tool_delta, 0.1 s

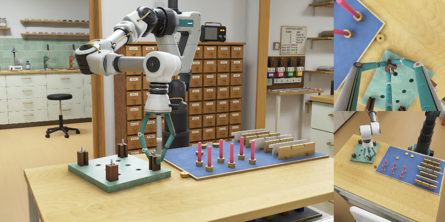R -32 331 1123, -3 100 -5, -82 -6 -57, 17, tips 0 -13 197, 16 4 199, -14 6 198. Base. Camera 1145, 0 16 99, 100 0 0

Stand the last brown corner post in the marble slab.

R497498500500500500503t500497500i501500500m498500500 B500500500
